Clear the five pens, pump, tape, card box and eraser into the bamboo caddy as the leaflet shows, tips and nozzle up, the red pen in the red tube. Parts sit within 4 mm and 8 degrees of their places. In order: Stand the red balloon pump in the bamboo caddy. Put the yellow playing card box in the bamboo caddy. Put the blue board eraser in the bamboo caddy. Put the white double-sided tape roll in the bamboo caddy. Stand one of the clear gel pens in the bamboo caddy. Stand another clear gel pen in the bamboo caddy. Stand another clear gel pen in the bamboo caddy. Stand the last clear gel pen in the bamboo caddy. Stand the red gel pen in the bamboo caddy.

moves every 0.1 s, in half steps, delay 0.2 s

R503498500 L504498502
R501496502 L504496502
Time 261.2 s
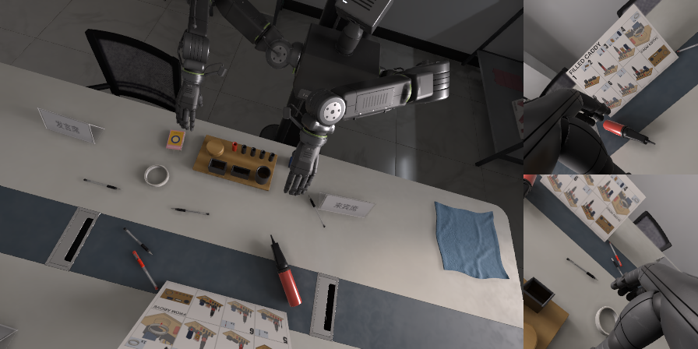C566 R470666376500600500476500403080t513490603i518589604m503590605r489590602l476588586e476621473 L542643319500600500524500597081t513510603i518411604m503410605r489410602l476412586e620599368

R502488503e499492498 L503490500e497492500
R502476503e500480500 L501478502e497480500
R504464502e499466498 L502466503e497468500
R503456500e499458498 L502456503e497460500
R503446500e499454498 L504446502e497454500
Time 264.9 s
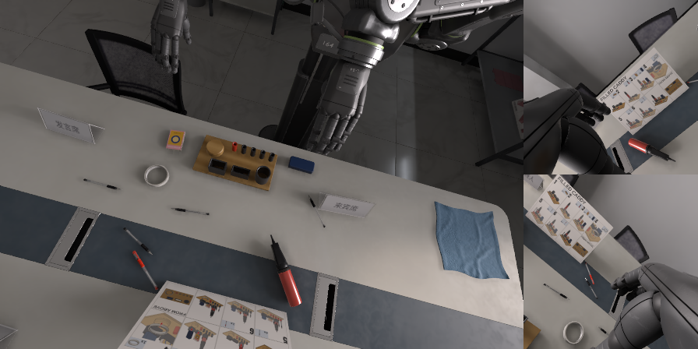C566 R466606377500600500475500403080t513490603i518589604m503590605r489590602l476588586e474562473 L537584319499600500525500597081t513510603i518411604m503410605r489410602l476412586e616540366

B536455471
B538452469
B538451469
B537453470
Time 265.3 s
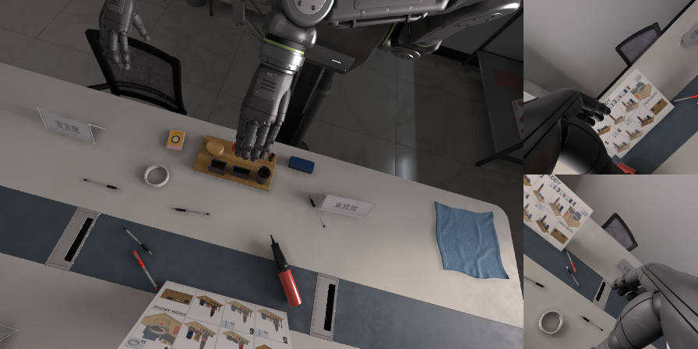C566 R438607377500600500467500406080t513490603i518589604m503590605r489590602l476588586e456562473 L504585313500600500533500594081t513510603i518411604m503410605r489410602l476412586e591540356

B534457472
B530463476
B524471481
B516480487
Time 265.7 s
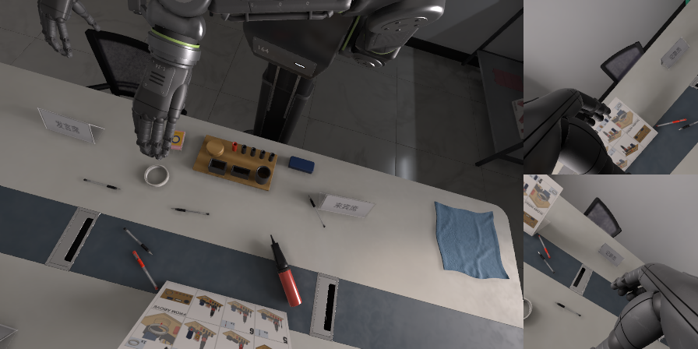C566 R408607381501600500459500409080t513490603i518589604m503590605r489590602l476588586e436562476 L469585312500600500541500591081t513510603i518411604m503410605r489410602l476412586e559540346

B508490494
hold
hold
hold
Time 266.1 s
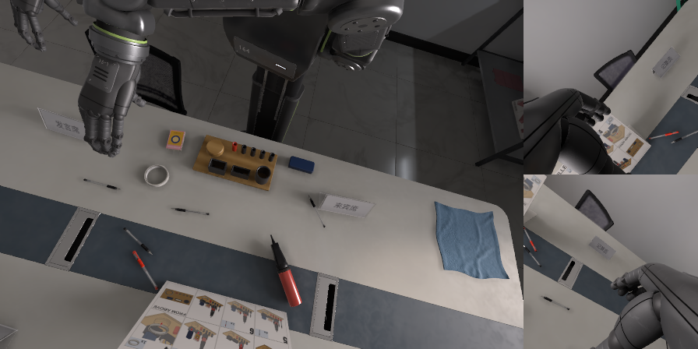C566 R398607383501600500456500410080t513490603i518589604m503590605r489590602l476588586e427562478 L456585312501600500544500590081t513510603i518411604m503410605r489410602l476412586e545540343

hold
hold
hold
hold
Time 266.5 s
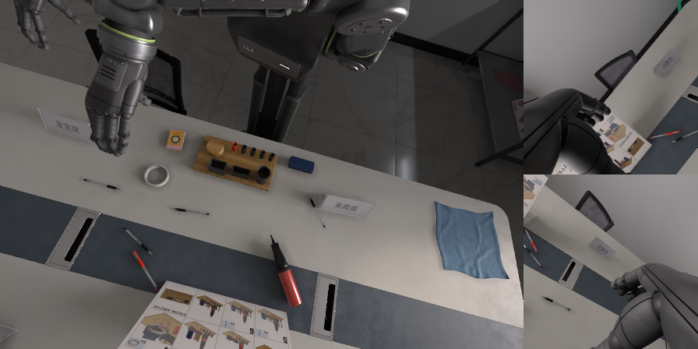C566 R399607383500600500456500410080t513490603i518589604m503590605r489590602l476588586e426562477 L458585312500600500544500590081t513510603i518411604m503410605r489410602l476412586e544540343

L509496502
hold
hold
hold
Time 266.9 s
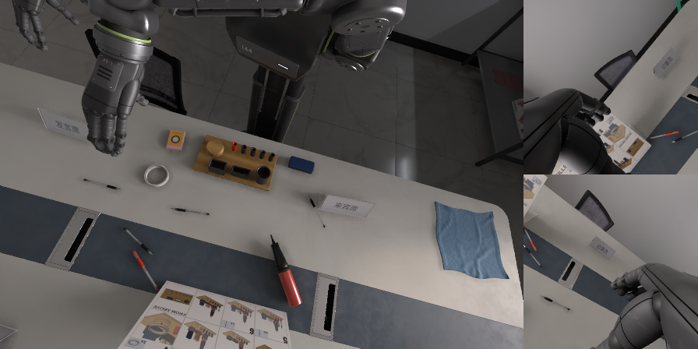C566 R399607383500600500456500410080t513490603i518589604m503590605r489590602l476588586e426562477 L457585312500600500544500590081t513510603i518411604m503410605r489410602l476412586e544540343

hold
L502502504502500501500
L495510512510502506500
L483524525524504512500
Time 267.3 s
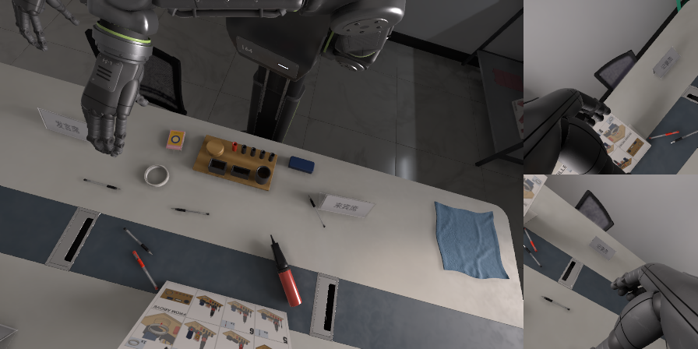C566 R398607383500600500456500410080t513490603i518589604m503590605r489590602l476588586e426562477 L457585312500600500544500590081t513510603i518411604m503410605r489410602l476412586e544540343

L468538543540504521500
L453546560558504531500
L442548577577502540500
L437536588594498547500
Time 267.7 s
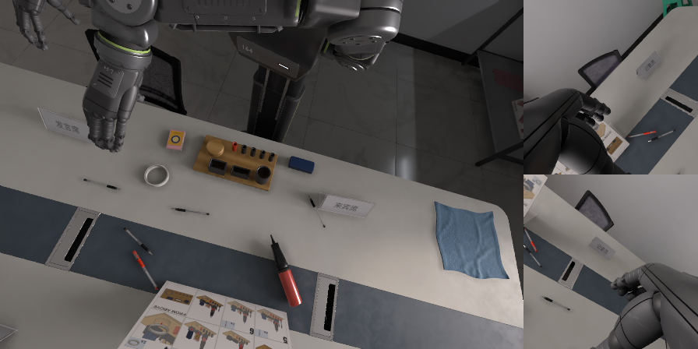C566 R399607383500600500456500410080t513490603i518589604m503590605r489590602l476588586e426562477 L452590318492598517546489588081t513510603i518411604m503410605r489410602l476412586e544543340

L437516588612490554500
L442488574628480557500
L449462541642468559500
L461442490654458557500
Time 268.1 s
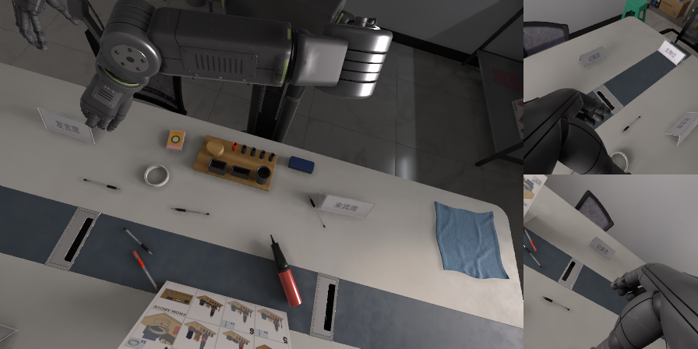C566 R399607383500600500456500410080t513490603i518589604m503590605r489590602l476588586e426562477 L439595335465566566552455572081t513510603i518411604m503410605r489410602l476412586e543557328

L481438428666448553500
L505456359674438547500
L536494296680430539500e557678477
L571552250683426534500e565678495
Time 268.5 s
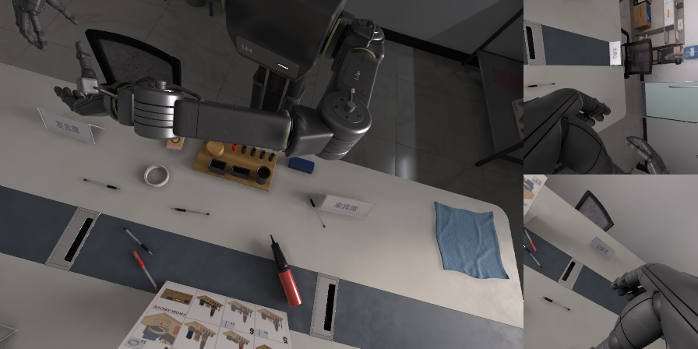C566 R399607383500600500456500410080t513490603i518589604m503590605r489590602l476588586e426562477 L431582332437476573560425527081t513510603i518411604m503410605r489410602l476412586e547582317

L608620228682422528500
L645690231677420521500
L678748260671420516500
L711788302665420514500
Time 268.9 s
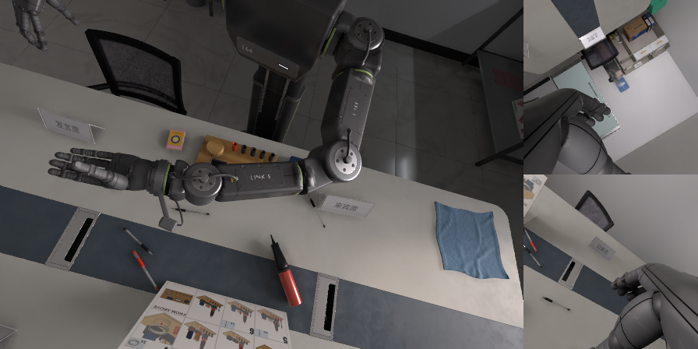C566 R399607383500600500456500410080t513490603i518589604m503590605r489590602l476588586e426562477 L444591285434428478575438476081t513510603i518411604m503410605r489410602l476412586e559612314

L758798342668418516500e615614565
L802774389670412523500e638580564
L818728442662412529500e647546559
L796672491644416529500e641516554
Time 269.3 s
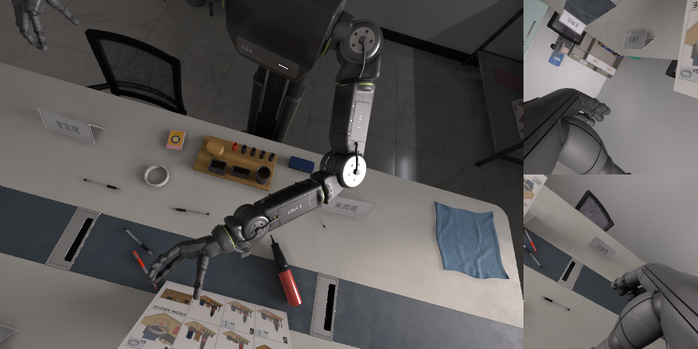C566 R399607383500600500456500410080t513490603i518589604m503590605r489590602l476588586e426562477 L484643247470492405594478473081t513510603i518411604m503410605r489410602l476412586e577637323

L750622529621426525500e621496547
L699582548599438520500e601486540
L650550553578450514500
L607528545556464509500
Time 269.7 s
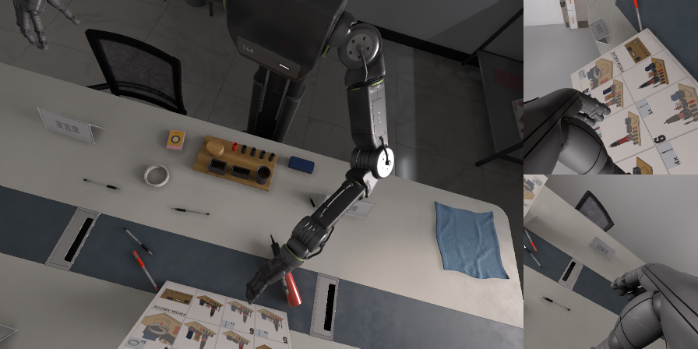C566 R399607383500600500456500410080t513490603i518589604m503590605r489590602l476588586e426562477 L535675246508568427599503514081t513510603i518411604m503410605r489410602l476412586e602642333

L569512533536476504500
L537506519519488503500
hold
L505500504503498500500
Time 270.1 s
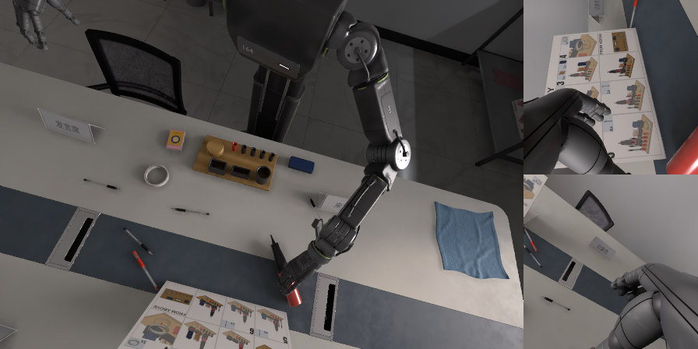C566 R399607383500600500456500410080t513490603i518589604m503590605r489590602l476588586e426562477 L553681255516588455594501535081t513510603i518411604m503410605r489410602l476412586e614639338

hold
hold
hold
hold
hold
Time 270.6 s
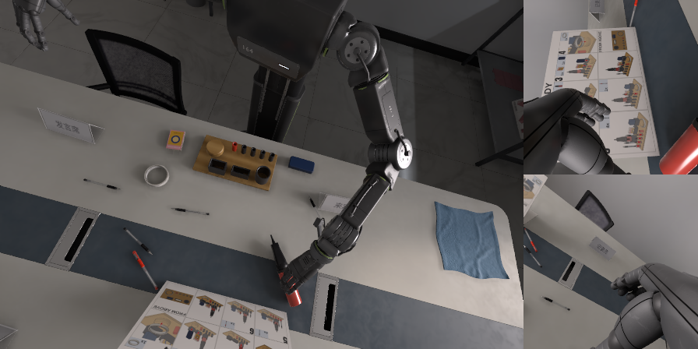C566 R399607383500600500456500410080t513490603i518589604m503590605r489590602l476588586e426562477 L554682255517589457593500536081t513510603i518411604m503410605r489410602l476412586e615639338

L502498504
hold
hold
L502498501
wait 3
Lr500503501
Li501500500m501500500r500520500l501510505
Li502500500r501549484l504536503
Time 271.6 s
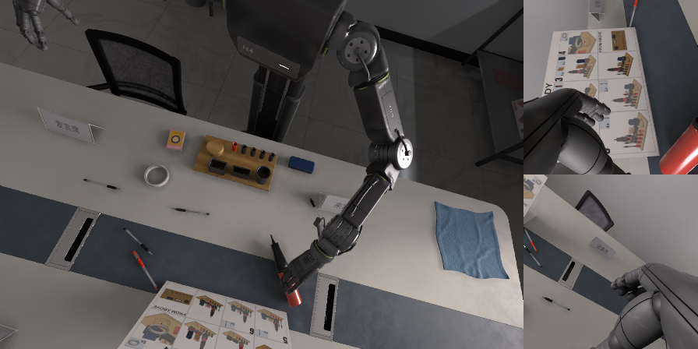C566 R399607383500600500456500410080t513490603i518589604m503590605r489590602l476588586e426562477 L554681255517589457593500536081t513510603i518411604m503410605r489410602l476412586e616638338

Lm502500500r502551462l506553484
Lr502532455l505543462
Lr501510469l502519464
hold
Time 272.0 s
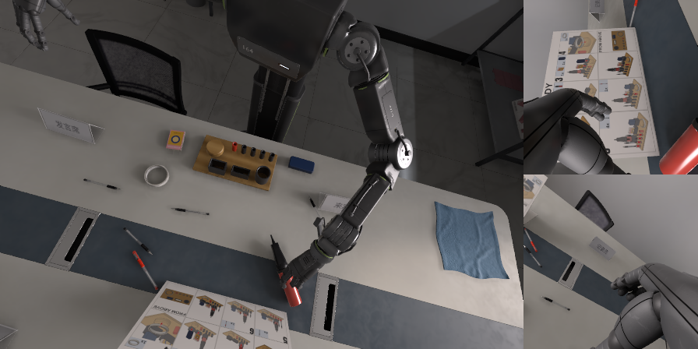C566 R399607383500600500456500410080t513490603i518589604m503590605r489590602l476588586e426562477 L554681255517589457593500536081t513510603i519411604m505410605r491463577l481459582e616638338

Lr500500496l500499493
R503502503500498500500 L502504501t500497501i500507501m500504500l500500496
R510514501501490498500 L500522503t500495501i500508501m500505500
R516526500501482496500 L499542504i500507501m500505500
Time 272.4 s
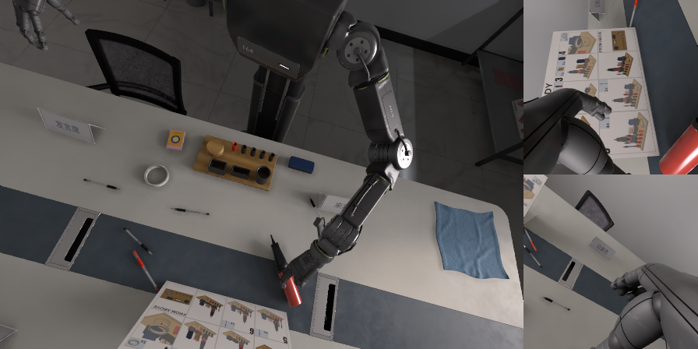C566 R399607383500600500456500410080t513490603i518589604m503590605r489590602l476588586e426562477 L554681255517589457593500536081t513511603i520411604m505410605r491466556l482467552e616638338

R520536499502474494500 L499556504500502500500t500495500i500503500m500505500
R523544498502470494500 L499562504t500495500m500505500
R528552498504464493500 L500560506t500495501i500502500m500502500
R531558498505462491500 L500556506t500498500i501500500m500501500
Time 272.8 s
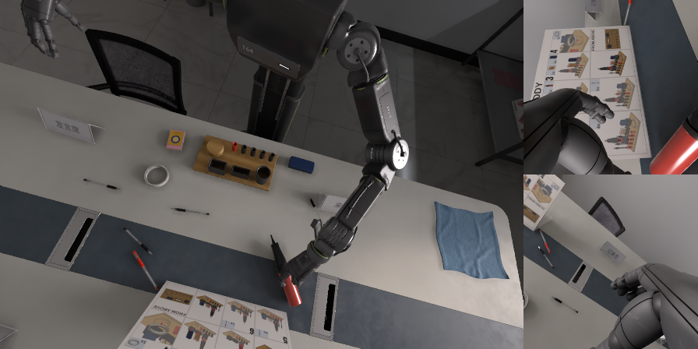C566 R401612383503600502467502406080t513490603i518589604m503590605r489590602l476588586e425565477 L554689256516589457594500535073t513504604i520420605m505417605r491466555l482468550e614641339

R533560499505460491500 L500548506m500501500
R533562499505458491500 L499540504
R534562498505456491500 L500524503500500500500
R534562498505456491500 Lm500501500
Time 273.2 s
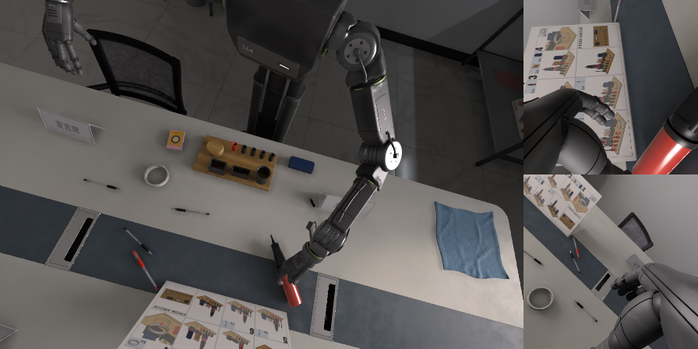C566 R407623382507600506490506401080t513490603i518589604m503590605r489590602l476588586e421572476 L554699256516589457594500535069t513501604i520420605m505419605r491466555l482468550e611644340

R534562498505458491500
R532562496505458491500
R535564496505458491500
R535564496505458491500
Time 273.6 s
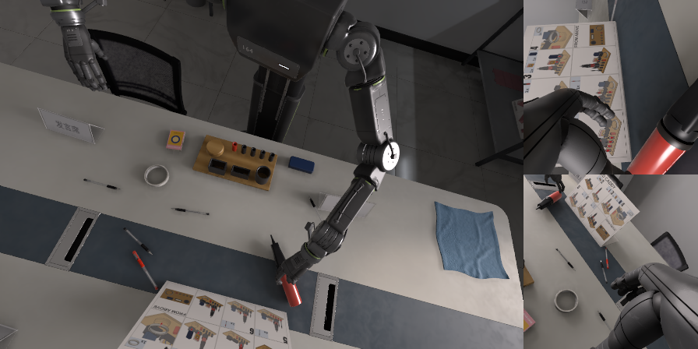C566 R413634382510599511518509402080t513490603i518589604m503590605r489590602l476588586e416579472 L554701256516589457594500535068t513501604i520420605m505420605r491466555l482468550e610645341

R534564498505458491500
R534562498505458491500
R534562498504458490500
R535562496504456490500
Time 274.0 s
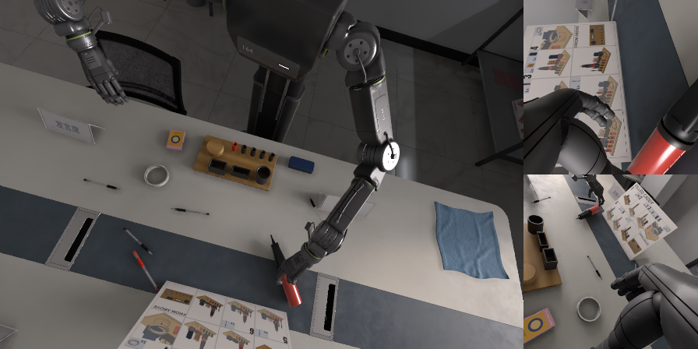C566 R419646381512598517544510411080t513490603i518589604m503590605r489590602l476588586e412588466 L554701256516589457594500535068t513501604i520420605m505420605r491466555l482468550e610645341

R535562496505458491500
R535562496504458493500
R534564498504458493500
R534564498505456491500
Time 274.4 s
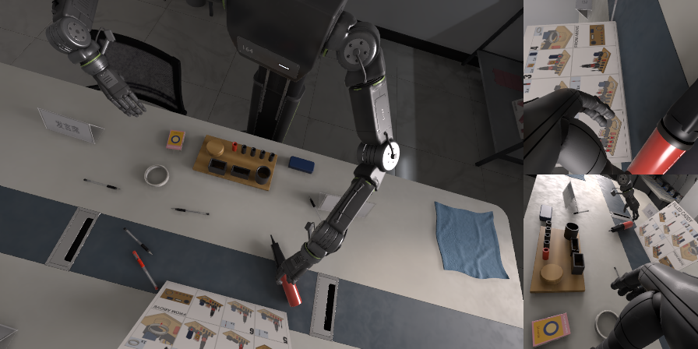C566 R425657380513596523566509426080t513490603i518589604m503590605r489590602l476588586e409599459 L554701256516589457594500535068t513501604i520420605m505420605r491466555l482468550e610645341

R534564498505456491500
R535562496505458491500e500554445
R535562496504458493500e500540442
R535560496504458493500e500530439
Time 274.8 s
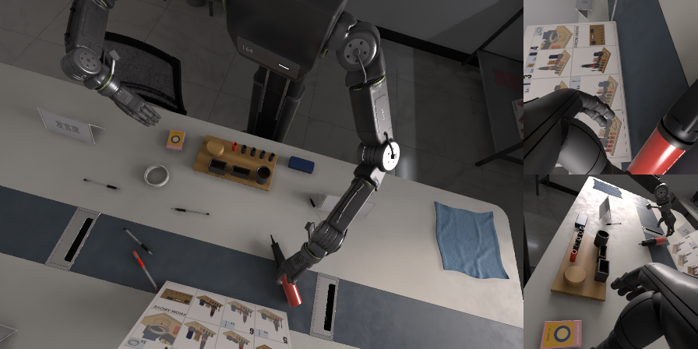C566 R430669380511595529584507447080t513490603i518589604m503590605r489590602l476588586e408611450 L554701256516589457594500535068t513501604i520420605m505420605r491466555l482468550e610645341

R532556496504462493500e501526440
R528550498502466494500e503522444
R524542497502470494500e503516450
R521536500503474497500e502510454
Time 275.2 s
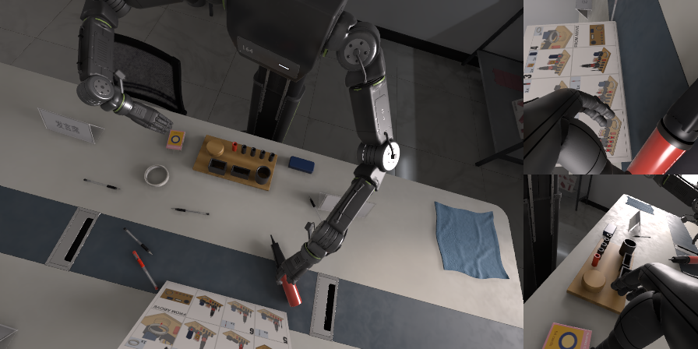C566 R436680379508594534595503470080t513490603i518589604m503590605r489590602l476588586e408618440 L554701256516589457594500535068t513501604i520420605m505420605r491466555l482468550e610645341

R518530500503478497500e501506459
R514524499501484498500e502504467
R508514499500490497500
hold
